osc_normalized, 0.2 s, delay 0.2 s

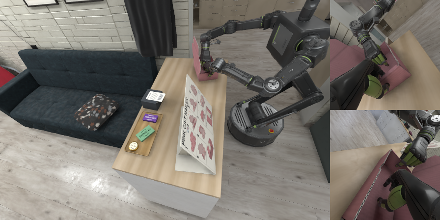R 568 -36 18, 15 2 -99, -7 100 1, 21, tips 16 21 124, 15 71 125, 6 43 74, -10 40 66, -21 39 59. L 563 91 49, 15 -19 -97, -5 98 -20, 1, tips 13 -36 122, 16 -58 124, 7 -45 63, -10 -43 56, -22 -42 51. Base. Camera 768 1011 761, 12 -65 -75, -99 -2 -13

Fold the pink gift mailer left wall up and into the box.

[0.000, 0.003, 0.000, 0.000, 0.000, 0.000, 0.33, -0.007, 0.004, 0.003, -0.002, 0.009, 0.004, 0.000, 0.000, 0.000, 0.000, 0.000, 0.000, 0.000, 0.000, 0.000, -0.001, 0.006, 0.004, -0.064, -0.013, -0.007, 1.00, 0.000, 0.000, 0.000, 0.000, 0.000, 0.000, 0.000, 0.000, 0.000, 0.000, 0.000, 0.000, 0.000, 0.000, 0.000, 0.000, 0.000, 0.000]
